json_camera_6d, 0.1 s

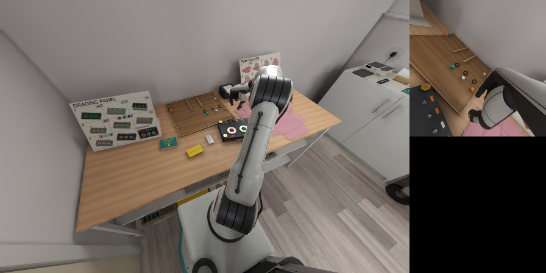R 221 -224 984, 0 64 77, -62 -60 50, 23, tips 21 35 176, 21 97 178, 9 62 105, -14 57 94, -31 56 85. Base. Camera 732, 0 -63 -78
{"arm": {"position": [0.221, -0.224, 0.984], "rotation": [-0.781, 0.477, -0.403, -0.625, -0.598, 0.502], "gripper": 0.023, "thumb": [0.021, 0.035, 0.176], "index": [0.021, 0.097, 0.178], "middle": [0.009, 0.062, 0.105], "ring": [-0.014, 0.057, 0.094], "little": [-0.031, 0.056, 0.085]}, "base": [0.000, 0.000, 0.000]}

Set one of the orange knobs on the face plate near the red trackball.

{"arm": {"position": [0.189, -0.250, 1.015], "rotation": [-0.797, 0.467, -0.383, -0.604, -0.619, 0.502], "gripper": 0.023, "thumb": [0.021, 0.035, 0.176], "index": [0.021, 0.098, 0.178], "middle": [0.009, 0.062, 0.105], "ring": [-0.014, 0.057, 0.094], "little": [-0.030, 0.056, 0.085]}, "base": [0.000, 0.000, 0.000]}
